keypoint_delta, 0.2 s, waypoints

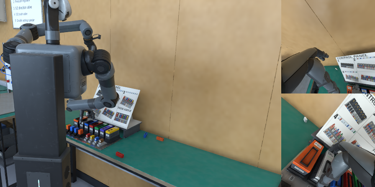R -385 610 1555, 2 100 0, 59 -1 81, 96, tips 16 -11 123, 29 102 124, 6 102 125, -14 43 57. L -345 143 1612, 0 100 0, -3 0 -100, 96, tips 17 13 122, 29 -106 123, 6 -107 125, -18 -107 121. Base. Camera 694, 1 24 97, 100 -4 0

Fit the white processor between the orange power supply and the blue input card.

R501497500503500505495499495t507501499i501508497m500510499r500498503 L501500500499501499499501499 B500500500
